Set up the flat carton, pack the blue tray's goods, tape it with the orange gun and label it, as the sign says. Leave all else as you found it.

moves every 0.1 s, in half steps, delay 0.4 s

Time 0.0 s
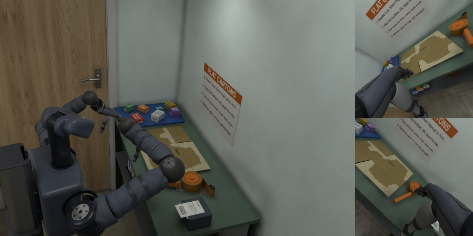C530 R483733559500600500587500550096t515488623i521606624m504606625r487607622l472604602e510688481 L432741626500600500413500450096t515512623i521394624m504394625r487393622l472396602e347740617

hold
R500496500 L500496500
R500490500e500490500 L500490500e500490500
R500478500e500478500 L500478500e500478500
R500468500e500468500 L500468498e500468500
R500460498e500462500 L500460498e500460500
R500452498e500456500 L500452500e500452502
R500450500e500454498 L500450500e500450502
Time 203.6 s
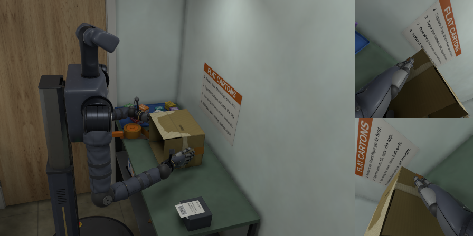C530 R518754608477503597594525521030t556604574i527643597m504654602r482645598l460625583e442747507 L494758675543500410410493457030t556396574i526356597m505347602r483358601l461379588e392743657

R495456517498496511500m500498502e515500503 L507456482498502509500i500503503r500498497
R499420515496496519500m500496505e520500510 L506420489493504518500i500503503m500502503r500499498
R502418512493496526500m500496505e530498517 L506418491491506526500i501503502m500502503
R506438511492496532500i500498503m500495506r500496505e543496514 L508436490488508531500i501501501m500503504r500500498
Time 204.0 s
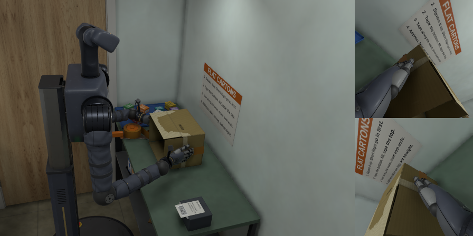C530 R516754614478503597595525521031t556604574i527643597m504656599r483645597l460625583e444748509 L496758669544501410410493456030t556396574i526356597m505345600r483357600l461379588e392744653

R511458512492496534500m501494507e556492507 L513456491486508531500m500505506r500500498
R512470512493496536500i500497504r501495506e564488504 L517470493486506533500r500500498
R512478512493494536500m501494507r501495506e563488508 L517474495486506533500i501503503m500506507r500500498
R512478512493494536500m501494508r501494506e567484507 L517476495486508533500m500507508r500500498
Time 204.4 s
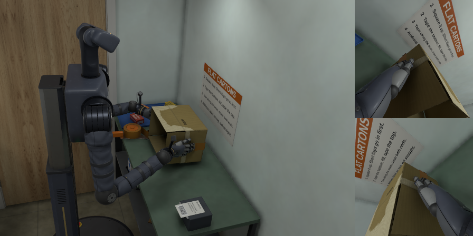C530 R517742615479505598591537518033t556604574i527645595m504658596r482648594l460625583e446748511 L497746668545504411413480455032t556396574i526355596m504344598r482355598l461379588e386741658

R515480513493494536500i501498502m501494508r501494506e572478504 L519478494484508534500i501503503m500507509r500500497
R517482513493494536500m501493509r501494506e567476511 L524478495484506534500m500508509r500499496
R519486515495494536500m501490511r501495506e559478521 L526480495484508534500r500500497
R520486517495496536500i500498502r500494506e561474519 L526482495484508534500m500510511
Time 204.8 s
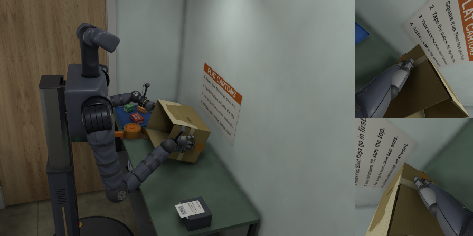C530 R521736616479507597579560513032t556604574i526644596m504657597r482647595l460625583e457746513 L500738669544507411421456458032t556396574i527355595m504343598r482355597l461379588e384734672

R520488517495496536500r500494507e564470514 L526486495484506534500r500501502
R520490517495496538500i500499501m500490511r500495506e558470517 L526490495484506532500r500502505
R521496516497496537500r501495506e554468518 L528494497484506532500i500504504m499511512r500503505
R522500518497496537500m500490511r501496505e552464516 L530496496482506534500i500504505m499512513r500501502
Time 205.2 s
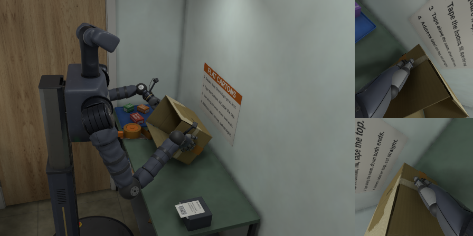C530 R525733617477510597561579506031t556604574i527643597m504656599r483645596l460625583e470742515 L504734670541510409435433463032t556396574i527355595m504343598r482354594l461379588e390727685

R522504518497496537500e545466522 L530500496482506534500i500504505m499513514r500501502
R524506518497496537500m501489511e541468525 L532504496482506532500i500503504r500501502
R524512518497498535500i500501500r500496504e541466523 L532510496480504532500i500504505m499514514
R524516518497500535500e534470530 L532514496480504532500m499514514r501500500
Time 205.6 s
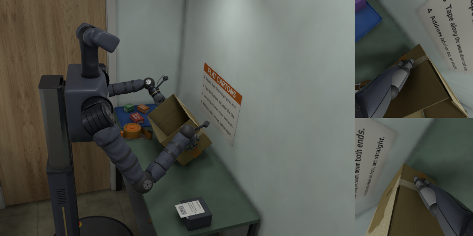C530 R531732619475512596539592498030t556604574i527642598m504655600r482645598l460625583e483735517 L509733671539512409454417469032t556396574i527355595m505343598r482354596l461379588e400721694

R522522518497500537500i500501499m500489511e524476540 L534520495480504532500m499514514
R522528520499500537500i500501498 L534526495480504532500m499514514r500501500
R524540520499500537500 L534538495480502532500r500501500
R522546518499500535500i500500499 L531546494481502530500
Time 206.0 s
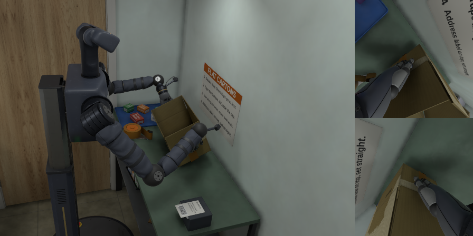C530 R537735620472514595515598490030t556604574i527643598m505654601r482644598l460625583e494727521 L516734673535514407477405477031t556396574i527356596m505345599r482355597l461379588e414717699

R509536517502502522500m501488511 L520536490485502517500m499514514
R498518513i500499501 L508518490i499502502r500499500
R496504499509502504500m501488511r501497503 L498506500
R501500484 L492498514i499502502
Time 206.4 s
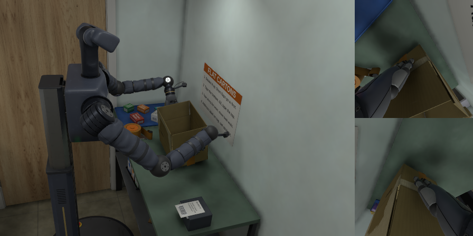C530 R543743621469514594489598481030t556604574i527644596m504654601r482644598l460625583e500720529 L522741675531514406502401486029t556396574i527357598m505346601r483356598l461379588e429716697

R508500470r501500500 L492498530i499500500
R513498461m500494507r500502498 L489498539i500498498m500508507
R509500472m500500501r499503496 L491498528i501497497m500500499
R502498489m499508493r499503497 L494498511498500500500m500490490
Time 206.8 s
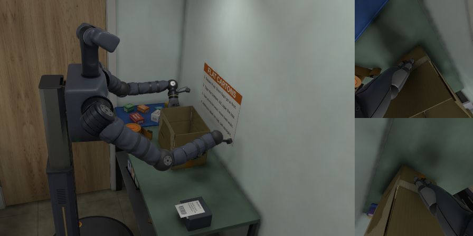C530 R545748621467514593480596478028t556604574i527643597m505651604r483642601l460625583e501717533 L524746676529514405511401488028t556396574i527358599m504348603r483355597l461379587e435716695

Rm499508492 Lm501488489
Rm499508492 L500500500m501491491
R499500496502500498500 L498500498500500498500
R489496486504500491500m500502498 L478506500503504485500
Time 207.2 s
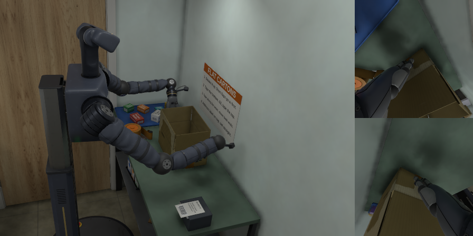C530 R548748615468511594479596482025t556604574i527643597m505644612r483643599l460625583e501719529 L522746683529511405510401491023t556396574i526357598m504359614r483355597l461379587e435714697

R477492476507500484500 L454510505505510473500m500499499
R470490473508500480500 L440512508506514466500
R473488475508500478500 L441512510507514464500
R477490476508498480500 L441514511510514466500l500500499
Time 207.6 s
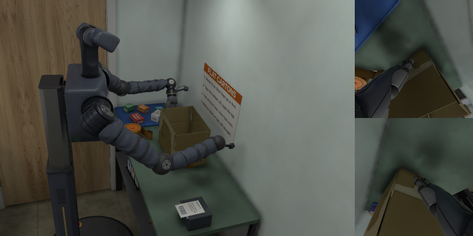C530 R547748614468510594479596483029t556604574i527643597m504653602r482645598l460625583e500719528 L522746683529510405509401492029t556396574i527356597m505348603r483355598l461378587e434714697

R479492476510498480500 L441512511510514467500
R479494476510500480500 L440512514512516469500
R479494478508500480500 L438512514515518471500l500500499
R482492479508498480500 L436512517515518473500l499497496
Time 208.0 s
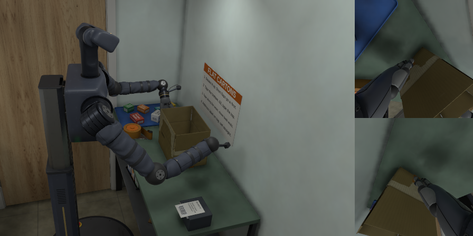C530 R542746609469509595493599488030t556604574i527643597m504654602r482645598l460625583e494726518 L510749684523509403485402488030t556396574i527356597m505346602r483355598l461378587e420717698

R484494481508498480500 L438512518515520473500
R486496480508500480500e475510464 L439512520517520474500
R486496480508500480500 L439510520520520476500
R486496482508500480500 L437508520520522478500
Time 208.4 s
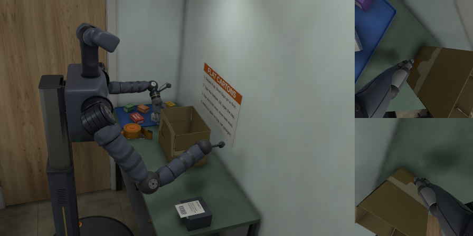C530 R538744604470508595508599494030t556604574i527643597m504654602r482645598l460625583e488730510 L497752687514514402461410482030t556396574i527356597m505346602r483355598l461381590e406717698

R487496484508500480500 L439508520520524478500
R489496486508500480500 L441508524520524480500
R489496486508500478500 L441506524521526484500
R489496486508500478500 L443504523522526486500
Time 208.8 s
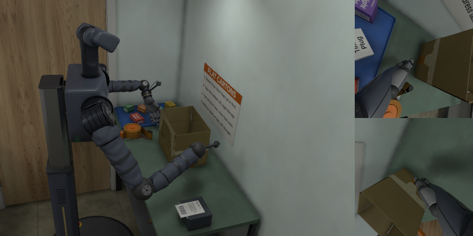C530 R535743600471507595524597501030t556604574i527643597m504654602r482645598l460625583e482733502 L483755691503525403442422478030t556396574i527356597m505346602r483355598l461380589e394715698

R489496486508500480500 L445504523524526485500e467478500
R489496488508500480500 L448502524524526485500
R490498490508500480500 L450498524522528488500
R492498489508500480500 L452498524522528490500
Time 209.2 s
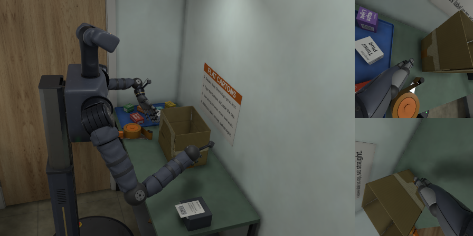C530 R532742597471505596539592506030t556604574i527643597m504654602r482645598l460625583e476735497 L470757696491541409427435478030t556396574i527356597m505346602r483355598l461380589e386712697

R491496487508500478500 L454498523525528491500
R488494488506502478500 L455496521525528491500
R486496491506502480500 L457494521523528491500
R486494491508502480500 L459492520523528491500
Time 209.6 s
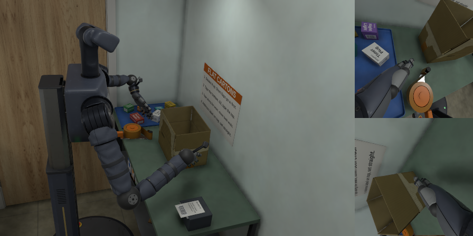C530 R530742594472504596552584512030t556604574i527643597m504654602r482645598l460625583e470736493 L458758702480557420417447483030t556396574i527356597m505346602r483355598l461380589e379708697

R486494491508502478500 L461490520523528491500
R486494491506502478500 L463488517523528493500
R484494491506500478500 L465488517525528493500
R480492492506502480500 L467486517525528493500
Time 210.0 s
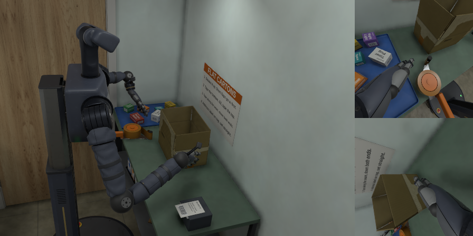C530 R527741592473504596565574515030t556604574i527643597m504654602r482645598l460625583e464737490 L447757708469572438411456493030t556396574i527356597m505346602r483355598l461380589e374705695

R476490492506502480500 L466484515524528495500
R474488491506502478500 L468482514524526495500
R474488491506504478500 L470482514526526495500e478504480
R469486490504504479500 L474480511526528495500e483516475
